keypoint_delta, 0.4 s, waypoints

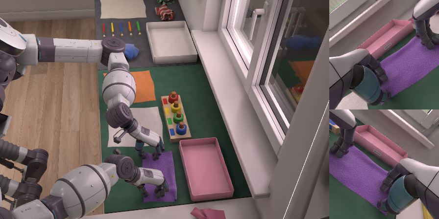R 3 1265 850, 4 100 1, 98 -4 20, 24, tips 21 35 154, 30 79 155, 6 79 154. L -12 1265 1034, 4 100 0, -100 4 2, 24, tips 21 -35 154, 30 -81 154, 6 -79 155. Base. Camera 1287, 3 69 72, 100 -4 0

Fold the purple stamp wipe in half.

R504502500517500504484501497t501512497i500494498m500496499 L504502500513499499487500500t501490498i500506499m500504499 B500500500
